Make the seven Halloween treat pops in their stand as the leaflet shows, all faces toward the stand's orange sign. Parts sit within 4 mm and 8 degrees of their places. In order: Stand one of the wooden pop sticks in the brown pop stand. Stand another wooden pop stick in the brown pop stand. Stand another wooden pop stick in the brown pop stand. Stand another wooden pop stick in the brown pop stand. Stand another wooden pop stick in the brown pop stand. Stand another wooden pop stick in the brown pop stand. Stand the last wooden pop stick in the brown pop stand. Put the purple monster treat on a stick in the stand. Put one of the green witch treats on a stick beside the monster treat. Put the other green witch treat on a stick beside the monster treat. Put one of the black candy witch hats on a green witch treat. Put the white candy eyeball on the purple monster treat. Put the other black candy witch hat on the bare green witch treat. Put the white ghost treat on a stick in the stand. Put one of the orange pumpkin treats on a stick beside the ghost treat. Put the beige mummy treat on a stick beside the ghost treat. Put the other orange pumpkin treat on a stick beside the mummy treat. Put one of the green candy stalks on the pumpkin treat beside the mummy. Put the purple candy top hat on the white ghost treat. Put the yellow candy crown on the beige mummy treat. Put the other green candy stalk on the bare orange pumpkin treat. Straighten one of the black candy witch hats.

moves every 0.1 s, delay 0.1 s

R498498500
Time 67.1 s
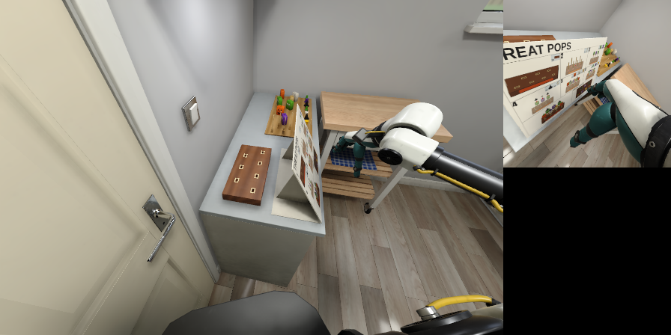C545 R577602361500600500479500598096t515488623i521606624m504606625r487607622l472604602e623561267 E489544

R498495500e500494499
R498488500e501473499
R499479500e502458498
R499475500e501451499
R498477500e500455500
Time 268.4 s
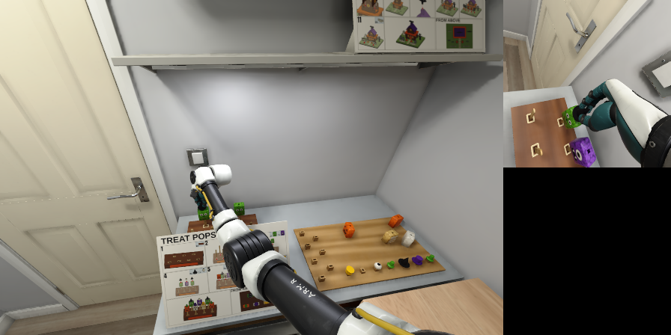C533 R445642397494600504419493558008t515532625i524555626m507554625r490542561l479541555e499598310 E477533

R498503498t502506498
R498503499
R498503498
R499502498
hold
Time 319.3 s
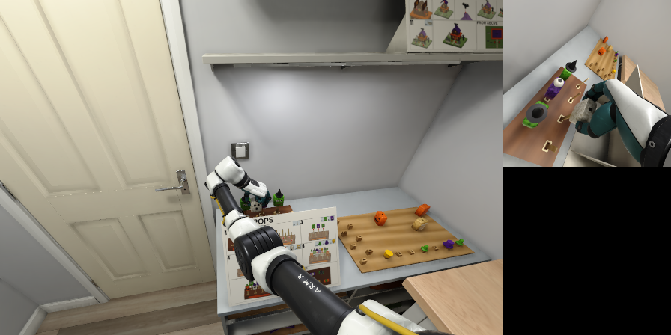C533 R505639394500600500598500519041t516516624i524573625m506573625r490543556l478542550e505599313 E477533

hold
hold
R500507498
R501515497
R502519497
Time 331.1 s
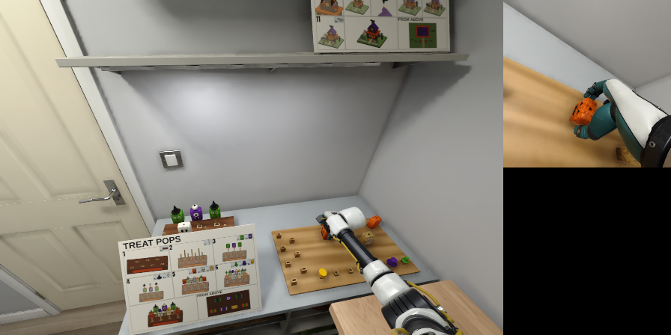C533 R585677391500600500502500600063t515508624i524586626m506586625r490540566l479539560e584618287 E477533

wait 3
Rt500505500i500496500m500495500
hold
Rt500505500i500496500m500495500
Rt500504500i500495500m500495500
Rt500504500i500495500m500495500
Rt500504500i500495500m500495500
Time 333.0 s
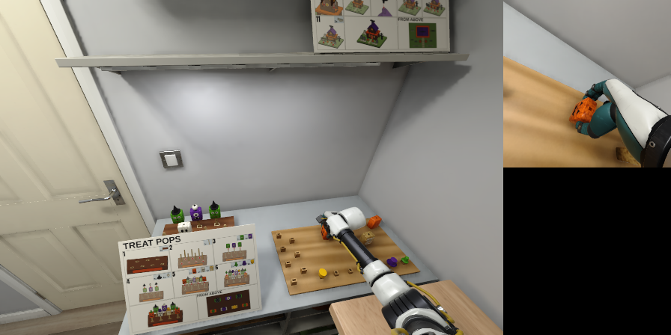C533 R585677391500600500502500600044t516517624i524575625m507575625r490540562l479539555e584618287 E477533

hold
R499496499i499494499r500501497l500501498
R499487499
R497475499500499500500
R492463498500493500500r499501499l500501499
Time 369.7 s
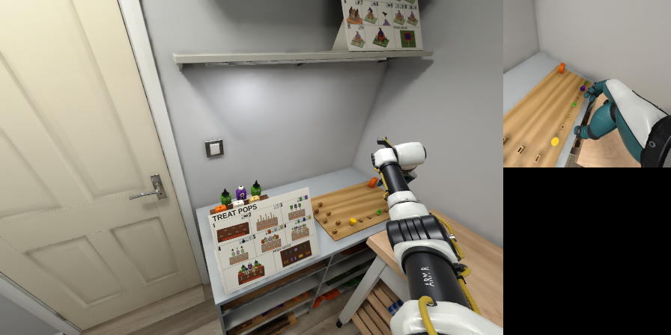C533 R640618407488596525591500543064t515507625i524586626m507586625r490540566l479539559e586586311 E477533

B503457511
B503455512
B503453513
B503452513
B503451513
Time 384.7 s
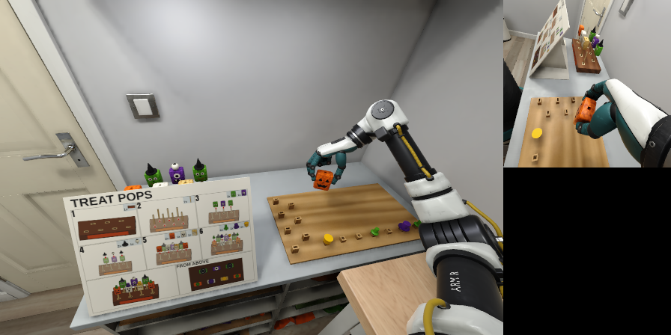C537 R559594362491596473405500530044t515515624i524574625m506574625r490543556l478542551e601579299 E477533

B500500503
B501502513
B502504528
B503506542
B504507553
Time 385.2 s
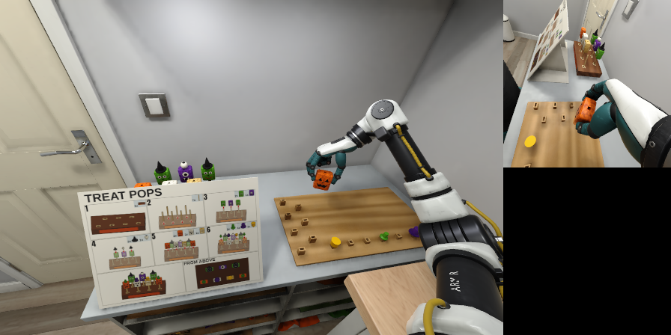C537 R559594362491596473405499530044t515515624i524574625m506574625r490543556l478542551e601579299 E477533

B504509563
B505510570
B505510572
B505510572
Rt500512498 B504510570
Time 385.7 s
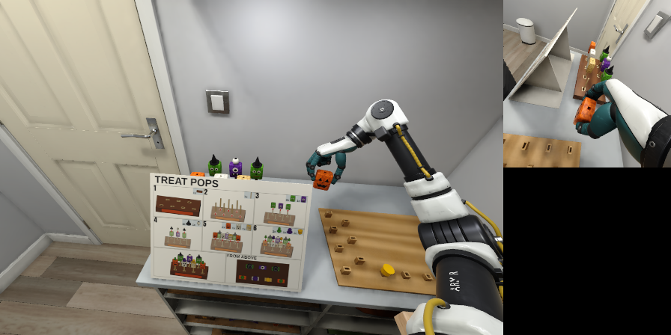C537 R559594362491596473405500530044t515515624i524574625m506574625r490543556l478542551e604579296 E477533

B504509563
B504507554
B503506542
B502504529
B501502514
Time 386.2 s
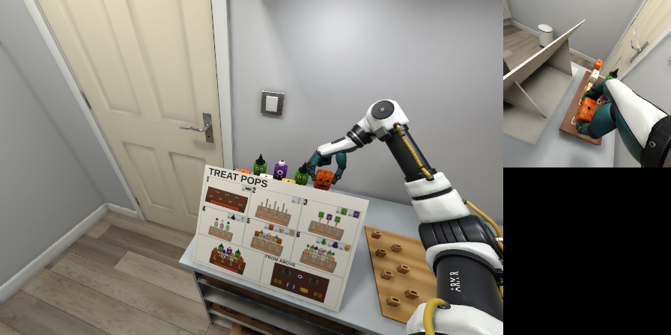C537 R559594362491596473405500530044t515515624i524574625m506574625r490543556l478542551e603579298 E477533

hold
hold
B500500500
hold
hold
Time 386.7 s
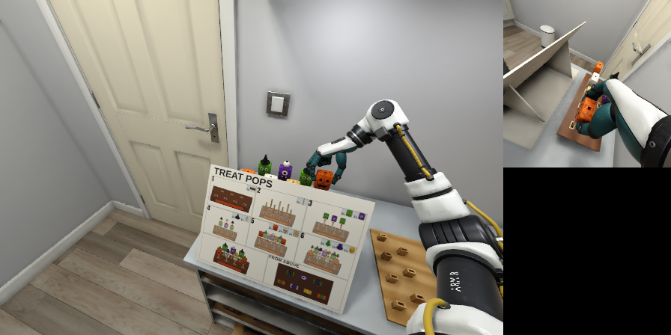C537 R559594362491596473405500530044t515515624i524574625m506574625r490543556l478542551e601579299 E477533

hold
hold
R499507498500501500500
R498516499500502499500
R499520499
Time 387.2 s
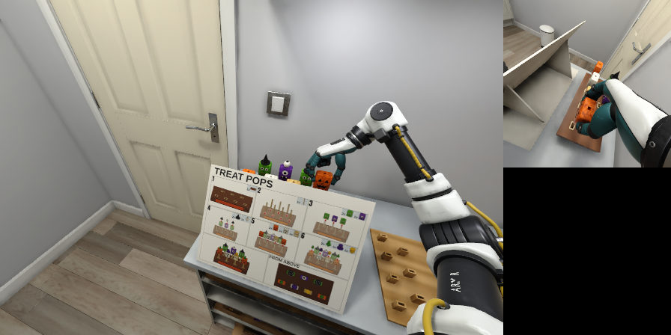C537 R559597362491596473405500531044t515515624i524574625m506574625r490543556l478542551e602580298 E477533

R499516499
R499509499
hold
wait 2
R500499498
R500501499
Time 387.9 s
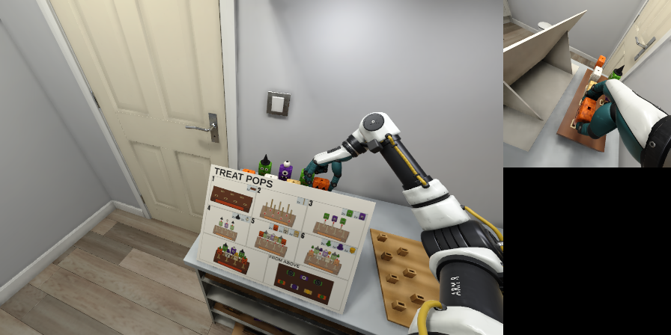C537 R559602363492596473405500532044t515515624i524574625m506574625r490543556l478542551e603581297 E477533

R499503499
R499504499
R499504499
R500503498
R500504498
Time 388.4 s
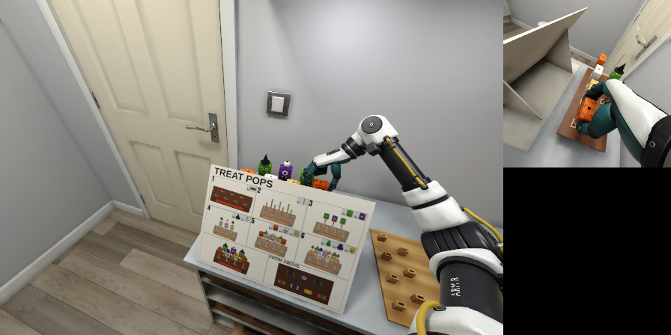C537 R559604363492596473405500532044t515515624i524574625m506574625r490543556l478542551e603582296 E477533

R500504498
R499504499
R499503499
R499503499
R499504498
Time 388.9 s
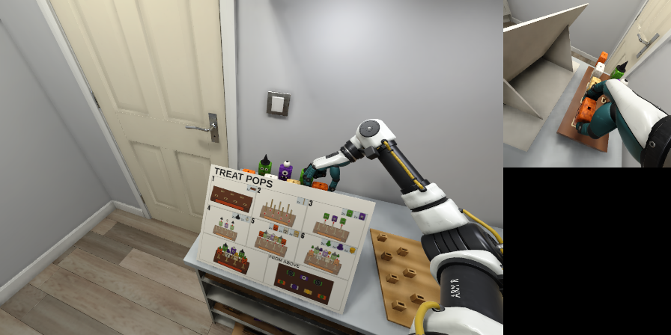C537 R559607363492596473405500532044t515515624i524574625m506574625r490543556l478542551e603583296 E477533

R499504498
R500504498
R500503499
R499504499
R499502498
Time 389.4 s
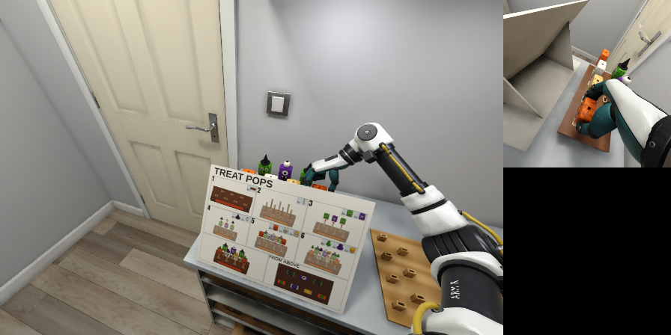C537 R559610363492596473405500532044t515515624i524574625m506574625r490543556l478542551e603583295 E477533

R499500498
hold
R499498499
hold
hold
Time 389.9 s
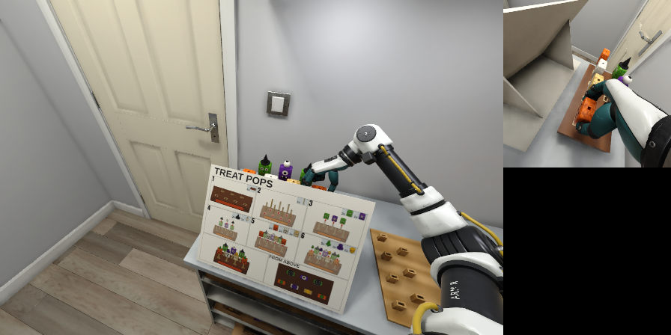C537 R559611363492596473405500532044t515515624i524574625m506574625r490543556l478542551e603584295 E477533

hold
hold
Rt500510499i499495499m500495498
Rt500504500i500498500m500498500
Rt500499500i500501500m500501500
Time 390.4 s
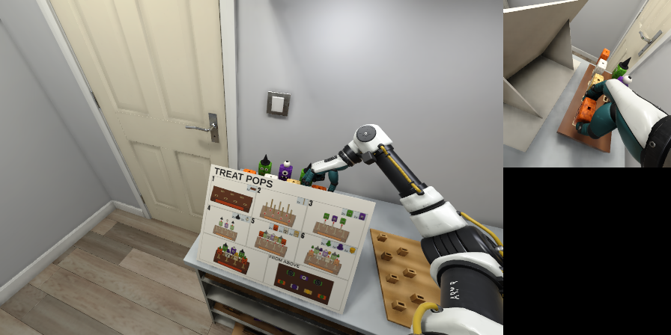C537 R559611363492596473405500532044t514515624i524574625m506574625r490543556l478542551e603584295 E477533

Rt500497500i500503500m500503500
Rt500495500i500505500m500505500
Rt500494500i500508500m500508500r500498503l500499501
Rt500498500m500506500r500498506l501498505
Rr500499505l500498504
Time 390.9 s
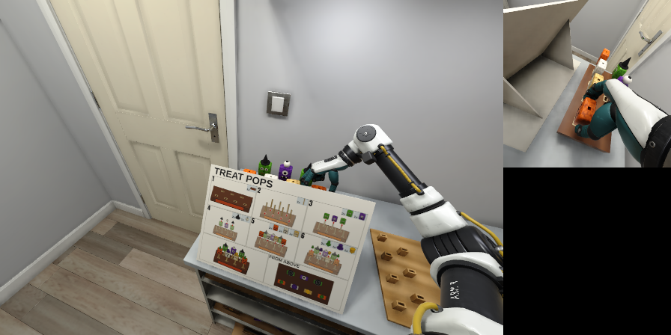C537 R559611363492596473405500532057t514509624i524581625m506582625r490541557l478542551e603584295 E477533

Rt501501500r500500503l501498505
R500490499r500500502l500500503
R500479499r500500502l500500503
R499469499r500500502l500500502
R499465498r500500502l501499502
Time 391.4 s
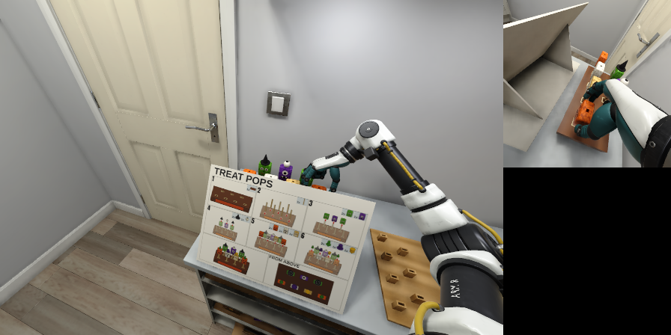C537 R559604363491596473405500532058t515510624i524583625m506583625r490541563l478540558e603582296 E477533

R499468498r500500502l501500501
R500473498r500500502l501500501
R500484498
R500492498
hold
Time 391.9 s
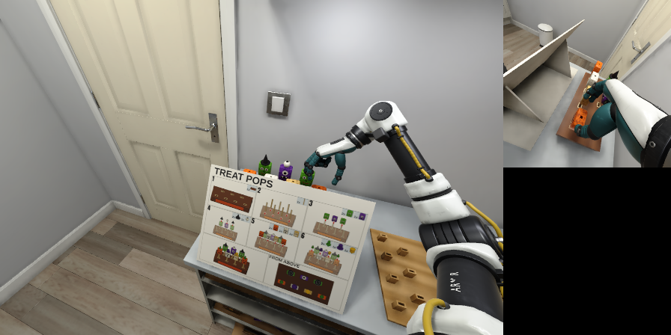C537 R559594363492596474405500532058t515510624i524583625m506583625r490541566l479539560e602580299 E477533

R499498499
hold
hold
B499500498
B498501490
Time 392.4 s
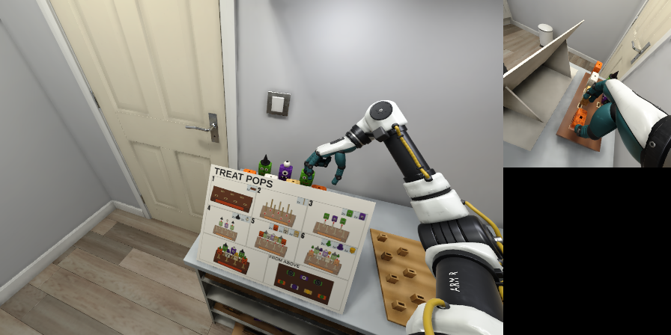C537 R559594363492596473405500532058t515510624i524583625m506583625r490541566l479539560e601580299 E477533

B495502478
B493502466
B490503455
B488504445
B486505436
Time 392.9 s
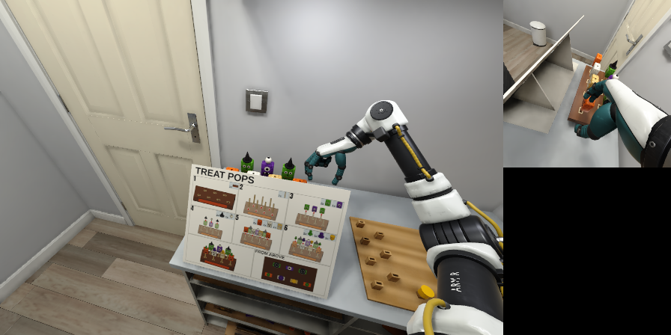C538 R559594362492596473405501532058t515510624i524583625m506583625r490541566l479539560e600579301 E477533

B484506429
B483506425
B483506423
B483506423
B484506425
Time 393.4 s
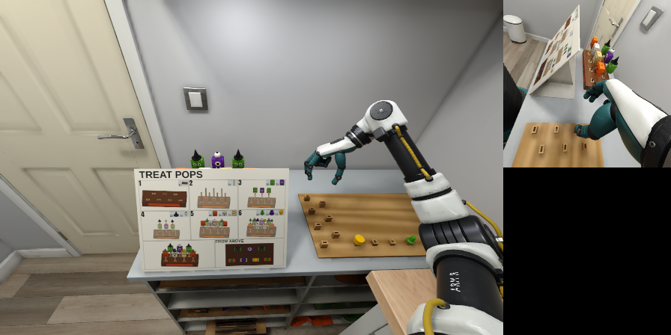C537 R559594363491596473405500532058t515510624i524583625m506583625r490541566l479539560e599580303 E477533

B485506428
B486505433
B487505441
B489504449
B491503461
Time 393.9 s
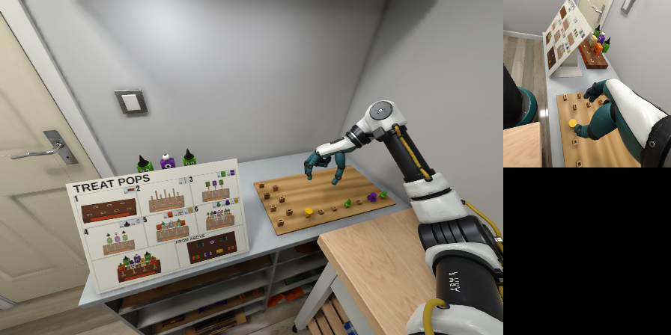C537 R558594363491596474405500532058t515510624i524583625m506583625r490541566l479539560e601580299 E477533

B494502472
B496501485
hold
hold
hold
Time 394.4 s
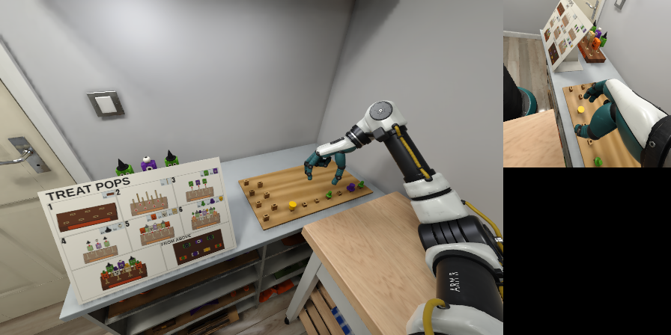C537 R559594363491596473405500532058t515510624i524583625m506583625r490541566l479539560e601580299 E477533

hold
hold
hold
R508501506501505499500t500511500i500489500m500490500
R518505514502511499500t500513500i500488500m500488500
R530509523502518498500t500512500i500488500m500488500
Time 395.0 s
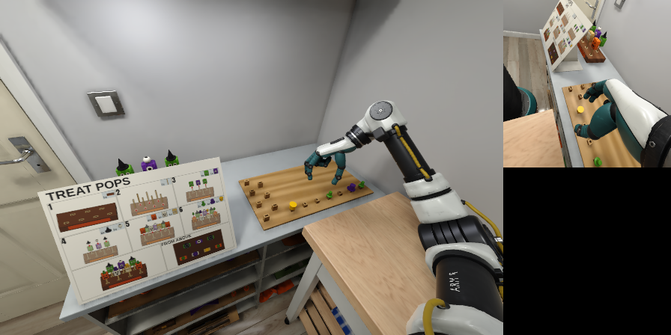C537 R559595364491596474406501533054t515512624i524580625m506581625r490541566l479539560e601580299 E477533

R537511528503522497500t500509500i500495500m500495500
R541514532503525497500t500502500i500495500m500495500
R542515532504526496500t500503500i500497500
R543515531504528496500m500498500
R543514529504528495500t500507498i499496499m500497499r500500498l500500498
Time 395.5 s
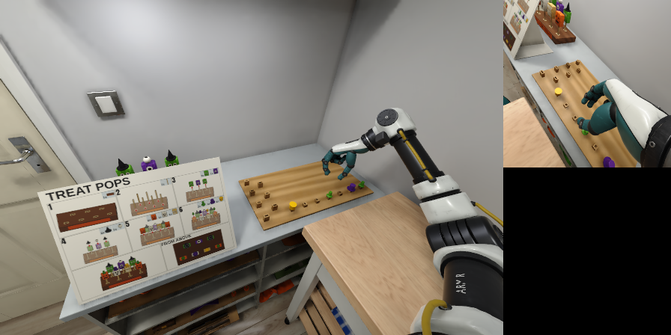C537 R577601378487597482424502565028t515525624i524567625m506568625r490541566l479539560e603578297 E477533

R543515527503528495500t500502500i500499500m500499500r500499500l500500499
R541515525503528495500t500499500i500501500r500500501l500500501
R539515523503528495500m500501501l500500501
R538515521503528495500
R537515519502528494500
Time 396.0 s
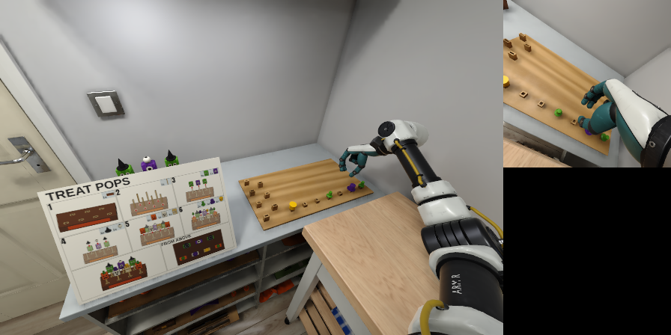C537 R600610394488599493467503594025t515527624i524567625m506567625r490540566l479539560e601581298 E477533

R536515517502528494500
R535515514502528494500
R534515512501528494500
R531514509501526495500
R526512508501523495500
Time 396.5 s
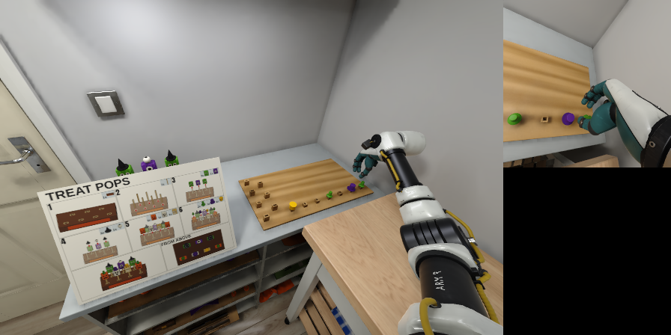C537 R616618402495600499509502600025t515527624i524567625m506567626r490540566l479539560e595586302 E477533

R521509505501519496500
R514506503500514497500
R507502500500508498500
R502500499
hold
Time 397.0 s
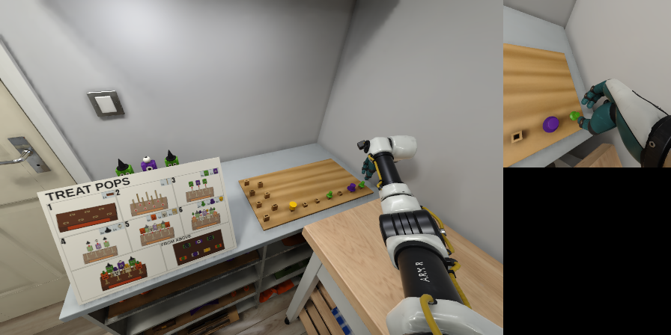C537 R626623405499600500537501593025t515527624i524567625m506567626r490540566l479539560e587586308 E477533

hold
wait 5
R499497497
hold
hold
hold
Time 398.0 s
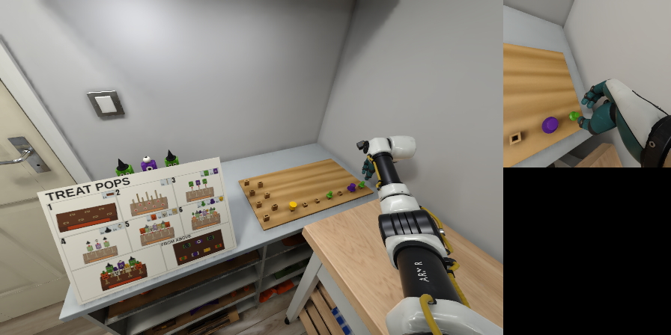C537 R626623405500600500537500593025t515527624i524567625m506567626r490540566l479539560e587586308 E477533

R500509496
R501521496
R500527496
R499522498
R499511498
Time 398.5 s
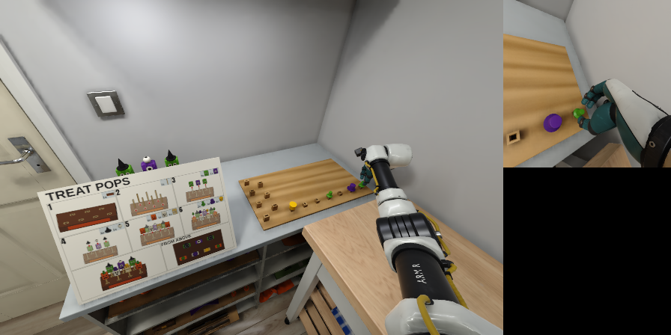C537 R627632405500600500537501593025t515527624i524567625m506567626r490540566l479539560e587588308 E477533

hold
hold
hold
R499498497
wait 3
Rt500504500i500496500m500495500
hold
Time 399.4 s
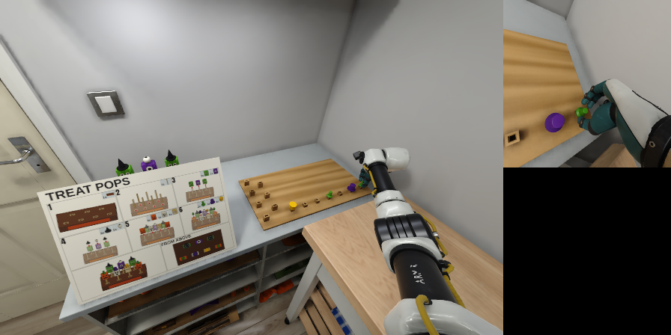C537 R627634405500600500537500593025t515527624i524567625m506567626r490540566l479539560e586589308 E477533

Rt500504500i500495500m500494499
Rt500503500i500495500m500494499
Rt500503500i500495500m500495500
Rt500503500i500495500m500496500
Rt500503500i500495500m500496500
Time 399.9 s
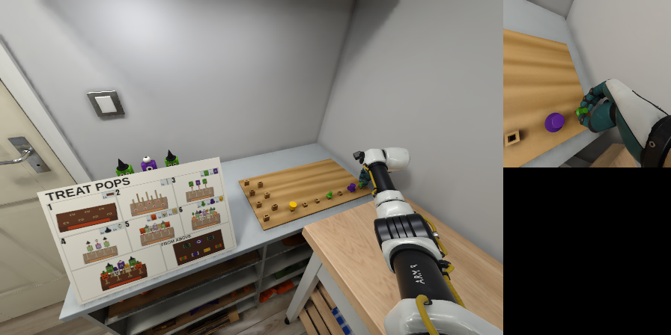C537 R627634405500600500537500593011t515533624i524559625m506558625r490540566l479539560e586589308 E477533

Rt500504500i500495500m500495500
Rt500499500i500500499
Rt500502499i499498499m500500499
Rt500506498i499497499m500500499r500500498l500500498
Rt500506499r500500497
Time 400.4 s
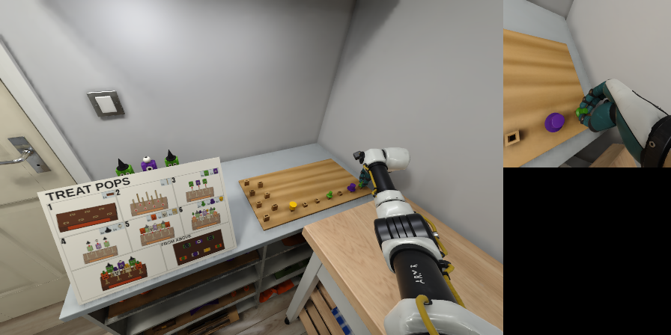C537 R627634405500600500537500593007t515533624i524556625m506554625r490540566l479539560e586589308 E477533

Rr500500497l501500497
Rt501504499r500500497
Rl500501498
Rr500501498
hold
R499495498
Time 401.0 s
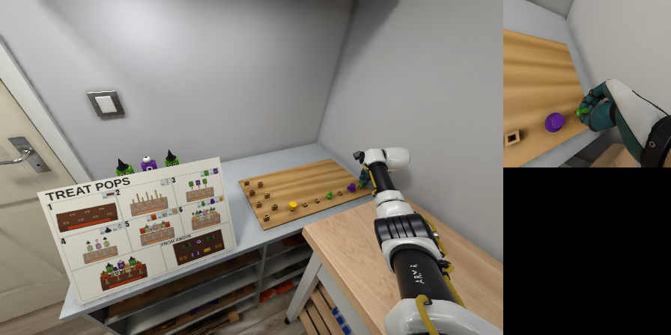C537 R627634405500600500537500593006t515534624i524556626m506554625r490541561l478540555e586589308 E477533

R499484498
R496472497
R483464496501496499500
R466465494500492500500
R448473492500488500500
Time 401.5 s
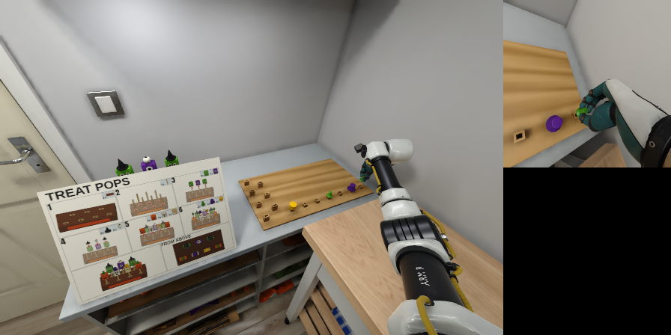C537 R623624404501600500534500594006t515534624i524556626m506554625r490541561l478540555e588589306 E477533

R437480492500485500500
R431486491500483501500m500498499l501500499
R430486492500483501500i499496499r500500499
R431486492499483501500
R431486492499483501500
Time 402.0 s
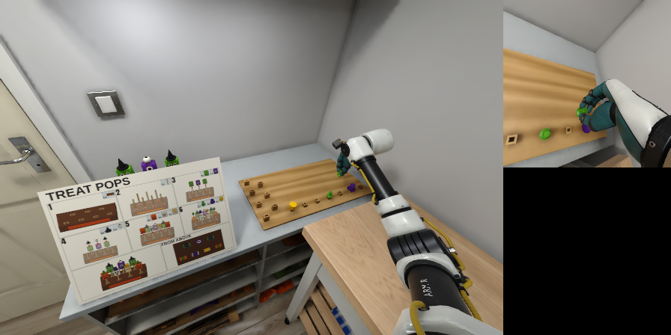C537 R593616401501600501510499600006t515534624i524556626m506554625r490541560l479540555e592594300 E477533

R430485492500483501500
R431485492500483501500
R431485492500483500500
R431486493500483500500
R431486493500483500500
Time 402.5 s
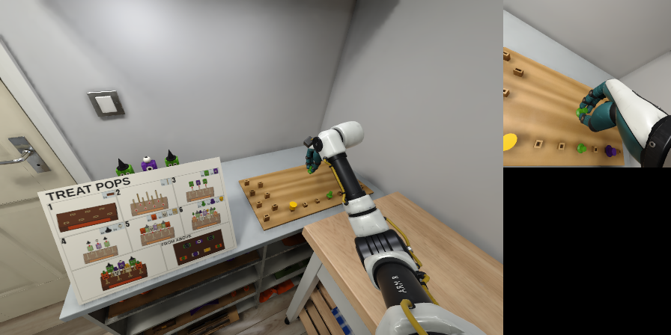C537 R555609397501600501478500598006t515534624i524556626m506554625r490541560l479540554e573603307 E477533

R432486492500484500500
R431485492500484500500
R431485492499483501500
R431485492499483501500
R432486492500483500500
